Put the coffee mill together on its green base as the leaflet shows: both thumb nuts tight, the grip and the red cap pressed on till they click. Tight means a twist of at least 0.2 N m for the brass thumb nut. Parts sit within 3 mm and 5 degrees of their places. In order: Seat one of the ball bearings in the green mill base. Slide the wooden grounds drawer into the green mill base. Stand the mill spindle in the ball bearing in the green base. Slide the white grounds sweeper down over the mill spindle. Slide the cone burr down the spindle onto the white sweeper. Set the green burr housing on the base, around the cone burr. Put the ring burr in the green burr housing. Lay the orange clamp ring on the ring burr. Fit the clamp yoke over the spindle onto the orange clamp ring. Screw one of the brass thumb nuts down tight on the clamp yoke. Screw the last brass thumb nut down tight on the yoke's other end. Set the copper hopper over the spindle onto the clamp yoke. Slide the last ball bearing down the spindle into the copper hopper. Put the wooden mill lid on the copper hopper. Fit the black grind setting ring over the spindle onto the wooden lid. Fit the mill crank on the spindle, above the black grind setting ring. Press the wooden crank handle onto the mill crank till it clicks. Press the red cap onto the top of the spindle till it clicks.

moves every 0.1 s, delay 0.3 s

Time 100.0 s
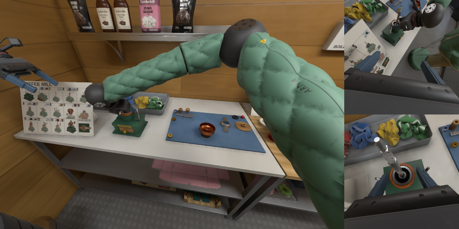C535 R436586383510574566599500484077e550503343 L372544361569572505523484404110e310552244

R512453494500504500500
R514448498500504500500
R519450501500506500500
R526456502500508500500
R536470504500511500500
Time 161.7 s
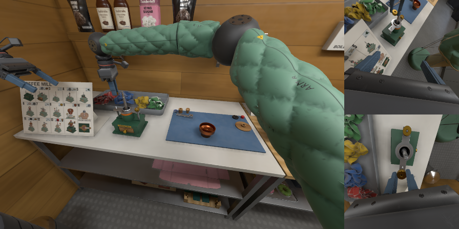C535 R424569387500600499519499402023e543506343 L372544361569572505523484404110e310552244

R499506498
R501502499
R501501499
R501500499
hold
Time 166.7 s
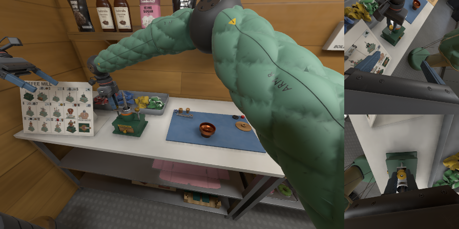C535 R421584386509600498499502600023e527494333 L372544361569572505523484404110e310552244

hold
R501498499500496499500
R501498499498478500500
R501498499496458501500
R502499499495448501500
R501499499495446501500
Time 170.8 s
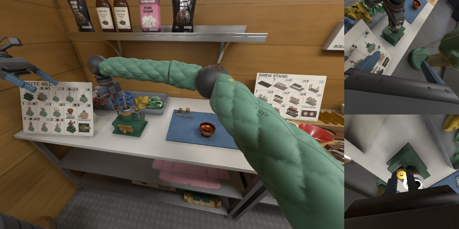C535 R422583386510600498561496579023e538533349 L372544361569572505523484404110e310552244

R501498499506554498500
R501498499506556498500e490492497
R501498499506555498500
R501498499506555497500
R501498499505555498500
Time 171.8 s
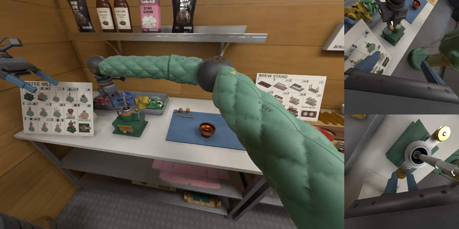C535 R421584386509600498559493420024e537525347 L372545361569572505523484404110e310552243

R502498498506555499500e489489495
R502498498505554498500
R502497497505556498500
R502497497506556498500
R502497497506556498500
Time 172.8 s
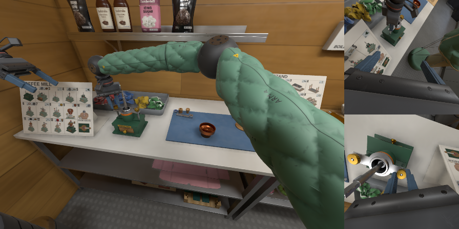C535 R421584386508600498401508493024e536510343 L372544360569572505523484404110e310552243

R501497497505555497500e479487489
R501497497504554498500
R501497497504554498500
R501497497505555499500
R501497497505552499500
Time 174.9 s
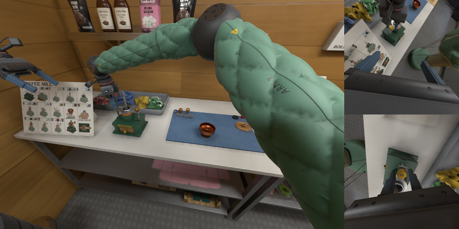C535 R422584386510599499447506585034e531501338 L372544361569572505523484404110e310552244

R501499499495446501500
R500499499495445501500
R501499498495444501500
R501499498495445501500
R501498499495445501500
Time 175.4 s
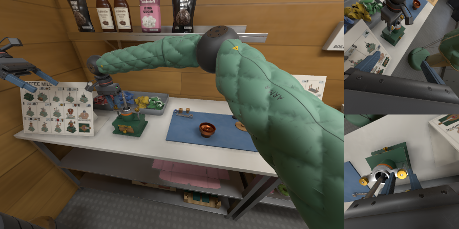C535 R422584386510600499400510500034e535511343 L372544361569572505523484404110e310552244

R501498499494445501500
R501498499495446501500
R500499499495446501500e493517503
R501498499495445501500
R501498498495445501500
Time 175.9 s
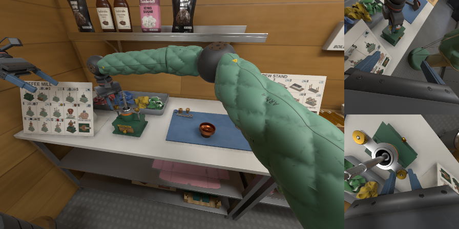C535 R422584386509600498448503415034e537519346 L372544361569572505523484404110e310552244

R501499499495445501500
R501499499495446501500
R501499499494444501500
R501498498495444501500
R501498498495445501500
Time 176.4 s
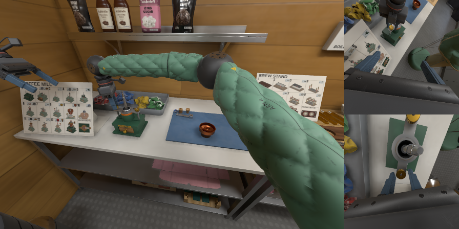C535 R421584386509600499553494415034e538525348 L372544361569572505523484404110e310552244

R500498498495446501500
R501499499495446501500
R501499499495446501500
R501498499495445501500
R500498499495446501500
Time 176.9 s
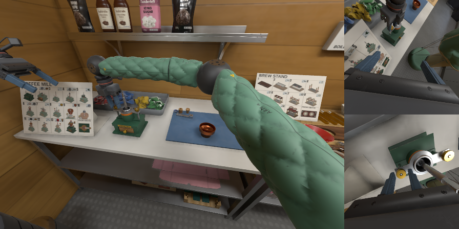C535 R421584386509600498599491492034e538530349 L372544361569572505523484404110e310552244

R501498499495450501500
R501498498497468500500
R501498499499488500500
R501499499500498500500
R501499499500500500479
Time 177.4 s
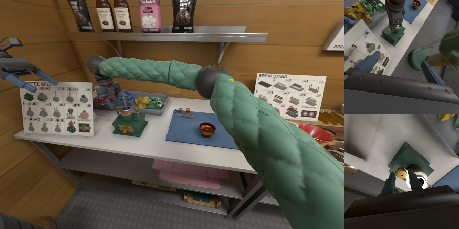C535 R422584386509600498562496578034e538534349 L372544361569572505523484404110e310552243

hold
hold
hold
hold
hold
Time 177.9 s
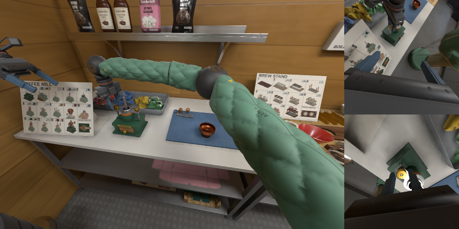C535 R422584386510600498561496579024e538534349 L372544361569572505523484404110e310552243

R501498498501504500500
R501498498503522500500
R501498498505543499500
R501498498505553498500
R501498498506555498500
R501498499506555498500e491490496
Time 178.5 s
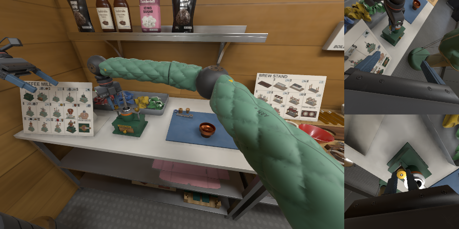C535 R422584386509600498576495564024e538533349 L372545361569572505523484404110e310552243

R501498499506555498500
R501498499505554498500
R501498499505555497500
R502498499505556498500
R502498498506555498500
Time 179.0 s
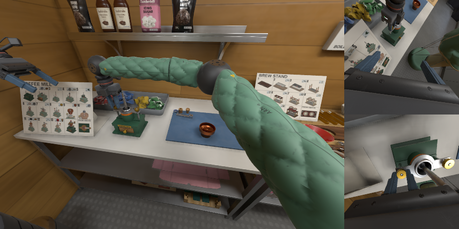C535 R421584386508600498591492460024e538528348 L372544361569572505523484404110e310552244

R502498498505555498500
R502498498505556498500
R502498498505556499500
R502497498506554499500
R502497498506554498500
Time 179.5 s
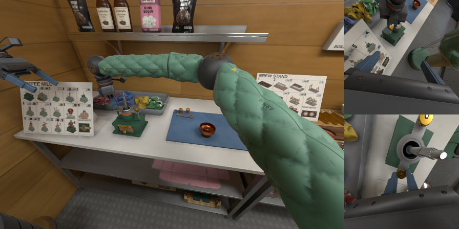C535 R421584386509600498523496403023e537522347 L372544361569572505523484404110e310552243

R502497497505555498500
R502497497505555498500
R502497497506555498500
R502497497506554498500
R502498497505554497500
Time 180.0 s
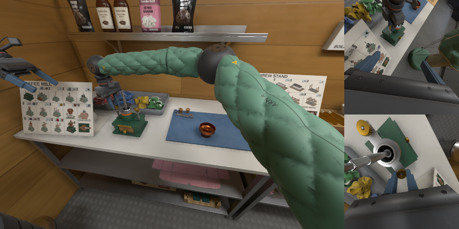C535 R421584386508600498422505437023e537516345 L372544360569572505523484404110e310552243

R502498497505554497500e482488492
R501498497505554497500
R501498497505554498500
R501498497504555498500
R501497497504554498500
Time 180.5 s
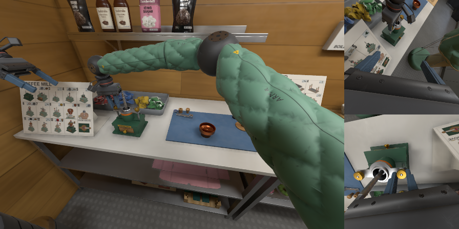C535 R421584386508600499403508523024e534507341 L372545360569572505523484404110e310552243

R501497497505555498500
R501497497505555498500
R501497497505551499500
R501497497503532499500
R501497498501512500500
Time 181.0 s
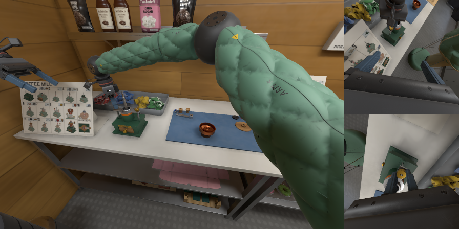C535 R422584386510600499469504595024e530498336 L372545361569572505523484404110e310552243

R501497498500502500500
hold
R501497498500499500515
R501497498500499500511
hold
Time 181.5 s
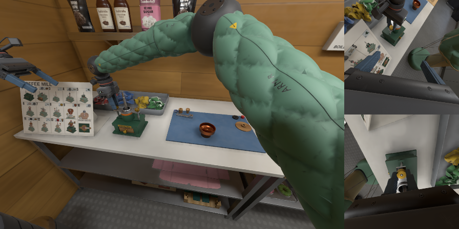C535 R422584386509600498508501600023e528495334 L372545361569572505523484404110e310552243

hold
R500499498500496500500
R500499499498478500500
R501499499496457501500
R502499499495447501500
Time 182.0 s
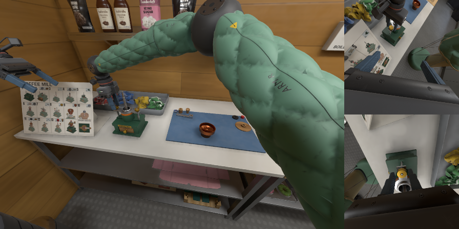C535 R422584386510600499505501600034e528496335 L372545361569572505523484404110e310552244

R501499498495444501500
R500498499495445501500
R501498499495444501500
R501498499495445501500
R501499499495445501500
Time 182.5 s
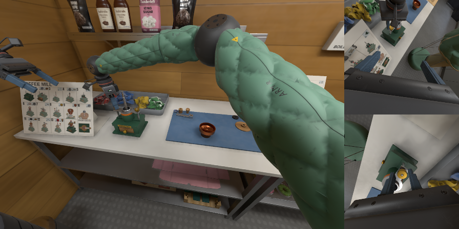C535 R421584386510600499425508565034e533504340 L372545361569572505523484404110e310552244

R501499498495445501500
R501499498495444501500
R501498499495446501500
R501498499495445501500e493517504
R501498499495446501500
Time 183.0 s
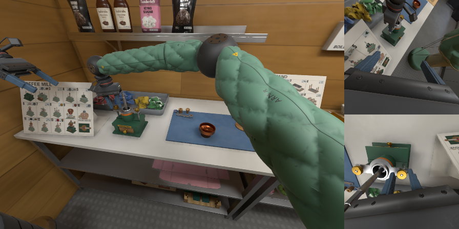C535 R422584386509600499405509469034e536513344 L372545361569572505523484404110e310552244

R501499499495445501500
R501499498495445501500
R501498499495445501500
R500498499495445501500
R500499499495445501500
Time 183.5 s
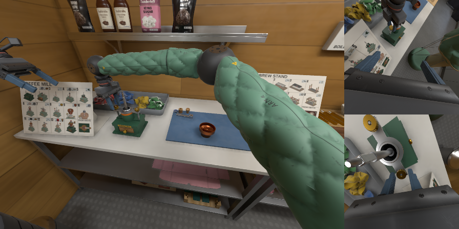C535 R422584386509600499476501403034e537520346 L372544361569572505523484404110e310552244

R501499498495445501500
R501498498494444501500
R501498499495446501500
R501499499495445501500
R501499498495444501500
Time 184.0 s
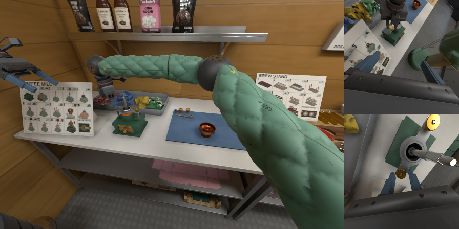C535 R421584386509600498570492429034e538527348 L372544361569572505523484404110e310552244

R501498499495445501500
R501498499495445501500
R501498499495444501500
R501499498495445501500
R501499498495448500500
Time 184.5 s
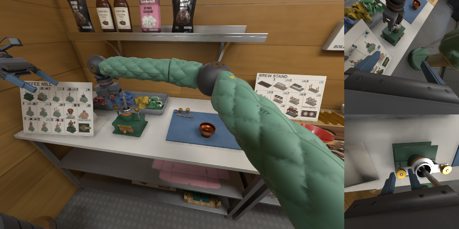C535 R422584386509600498597492523034e538531349 L372544361569572505523484404110e310552244

R501498499497468500500
R500498499499487500500
hold
R501498499500500500479
R501498499
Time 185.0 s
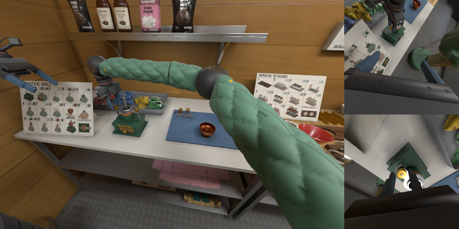C535 R421584386510600498559496581034e538534349 L372544361569572505523484404110e310552244

hold
hold
R501499498501504500500
R501499498503523500500
R501499498504543499500
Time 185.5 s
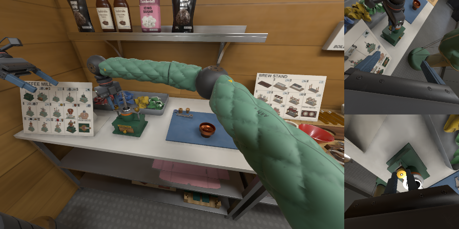C535 R421584386510599498559496581024e538534349 L372544361569572505523484404110e310552243

R501499498505553499500
R501499498506555498500
R501498498506555498500
R501498499506555498500
R501498499506555498500e490491496
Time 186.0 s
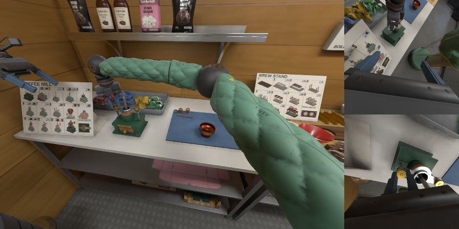C535 R421584386509600498597492521024e538532349 L372544361569572505523484404110e310552243

R501498499505555498500
R502498499505555498500
R502498498505556498500
R502498498505554498500
R502498498506555498500
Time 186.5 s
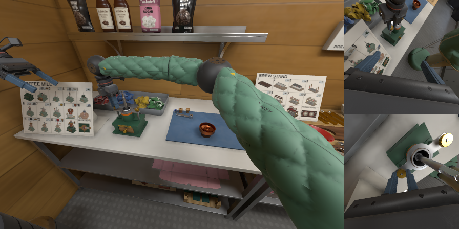C535 R421584386509600498568493427024e538526348 L372544361569572505523484404110e310552244

R502498498506555499500
R502498498506555499500
R502498498505554499500
R502498497505555498500
R502498497506555498500
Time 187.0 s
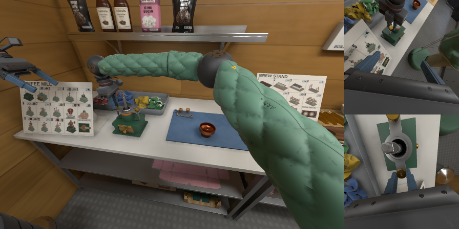C535 R421584386509600498475501403023e537521346 L372544360569572505523484404110e310552243

R502498497506556497500e486487493
R502497497505554498500
R502497497505554498500
R502497497505556497500
R501497497505555497500
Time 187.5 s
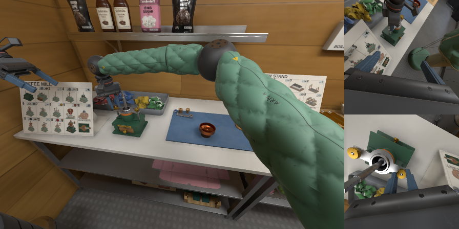C535 R421584386508600498405507470024e536514344 L372545360569572505523484404110e310552243

R501498497505554497500
R501498497505555498500
R501498497505555498500
R501497498505557498500
R502497498504556498500
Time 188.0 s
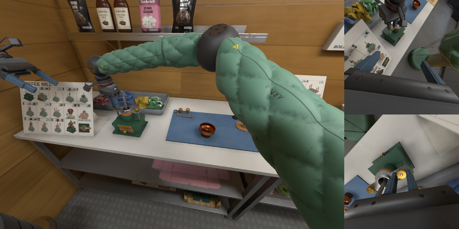C535 R421584386509600499425508565024e533505340 L372545360569572505523484404110e310552243

R503498498504551499500
R502498498503533499500
R502498497501514499500
hold
hold
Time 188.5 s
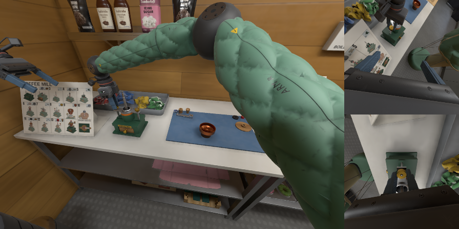C535 R422584386509600499503501600025e529497335 L372545361569572505523484404110e310552244

R501498498500500500514
R501498498500500500510
hold
hold
R500499499499496500500
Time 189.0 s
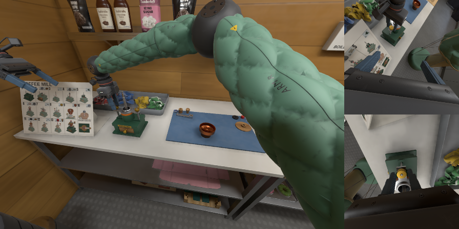C535 R422584386510600499506501600034e529496335 L372545361569572505523484404110e310552244

R500498499498479500500
R501498499496460501500
R502498498495450501500
R502499499495448501500
R501499499495448501500
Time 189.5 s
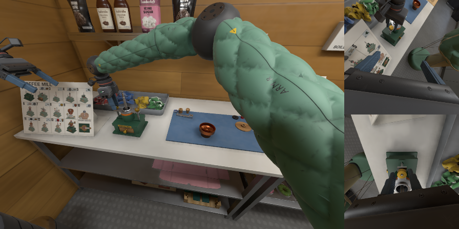C535 R422584386510599498476504597034e530500337 L372545361569572505523484404110e310552244

R500499499495448501500
R501499498495448501500
R501498498495448501500
R501498499496449501500
R500498499495449501500
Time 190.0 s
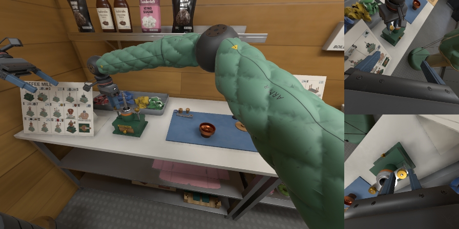C535 R422584386510599498407510535034e534509342 L372545361569572505523484404110e310552244

R500498499495449501500
R501499499496453501500e495515503
R501499498497470501500
R501498498499488501500
hold
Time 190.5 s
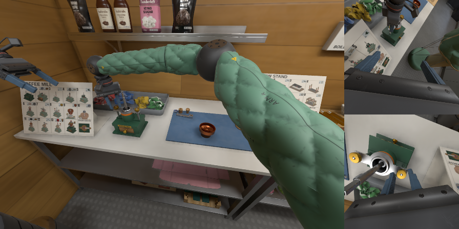C535 R421584386510600499416508446034e536516345 L372545361569572505523484404110e310552243

R501498499500500500479
hold
R501499499
hold
R501499499501503500500
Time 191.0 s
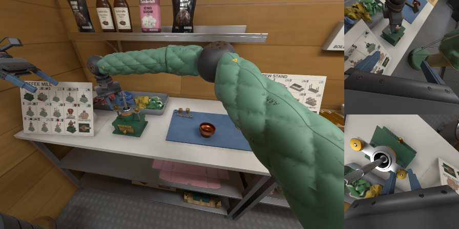C535 R421584386510600498422506437024e536516345 L372544361569572505523484404110e310552244

R501499499502518500500
R501499498503535499500
R501499498504543499500
R501499499505545499500
R501499499505545499500
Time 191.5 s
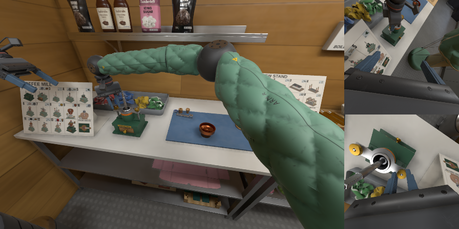C535 R421584386509600498409508458025e536515344 L372544361569572505523484404110e310552244

R501499499505544498500
R501499499504544498500
R501499499504542499500
R502498499503527499500
R502498498501510499500
